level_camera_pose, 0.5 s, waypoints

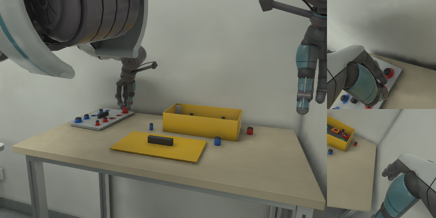R 308 114 544, 0 100 0, 58 0 81, 119, tips 21 -14 152, 30 130 154, 6 130 155. L -165 284 1178, 1 100 0, 57 -1 -82, 10, tips 21 -41 153, 30 -70 154, 5 -73 154. Base. Camera 351, 0 25 97, 100 -2 0
R577528386500600500558500581119t500500500i500500500m500500500 L459571545501600500557499418010t500500500i500500500m500500500 B500500500

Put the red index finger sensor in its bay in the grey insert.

R577529386500600500558500581119 L451571546500600500560500420000t500491498i500505498m501503499
